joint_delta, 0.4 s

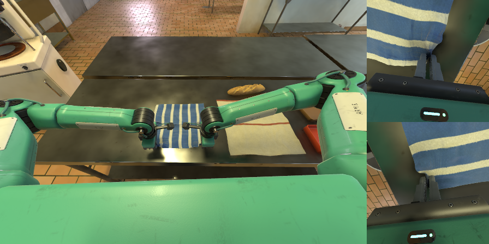R joints 84 35 -110 129 -110 75 8, 387 -110 13, 2 1 -100, 100 -2 2, 7. L joints 74 41 -99 129 -113 83 0, 391 130 13, 1 0 -100, -100 1 -1, 9. Torso joints 706. Base. Camera 125 -2 586, 57 -2 -82, -3 -100 0

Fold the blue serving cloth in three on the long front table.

R499501501487509495485495 L499499501488506496488495 B500500500
